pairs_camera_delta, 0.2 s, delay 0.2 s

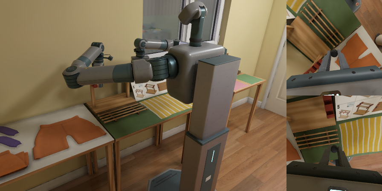R -23 -136 1573, -1 90 43, 96 -11 25, 27. L -298 -75 1439, -1 90 43, 1 43 -90, 27. Base. Camera 1622, 2 -90 -44

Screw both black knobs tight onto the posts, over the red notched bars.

R: position x=-62 y=-57 z=+72 rotation rx=+0.4 ry=+0.2 rz=+0.5 grip=-26 | L: position x=-72 y=-53 z=+61 rotation rx=+0.2 ry=-10.4 rz=-4.8 grip=-26 | base forward=+0 left=+0 turn_left=+0.0
